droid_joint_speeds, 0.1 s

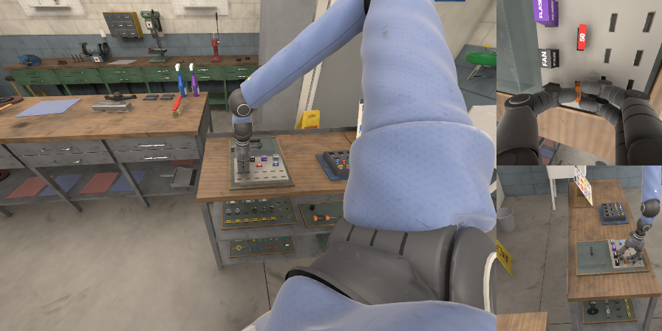R joints -43 134 21 124 -50 -5 5, 669 -440 40, 22 -14 -96, -81 52 -26, 2, tips 0 -15 158, 15 10 160, -15 10 160. Torso joints 647. Base. Head -37 40. Camera 124 -59 611, 61 -46 -65, -61 -80 0

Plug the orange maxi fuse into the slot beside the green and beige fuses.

[0.22, 0.00, 0.00, 0.05, -0.10, 0.17, 0.02, 1.00, 0.000, 0.000, 0.000, 0.000, 0.000, 0.000, 0.000, 0.000, 0.000, 0.000, 0.000, 0.000, 0.00, 0.00, 0.00]
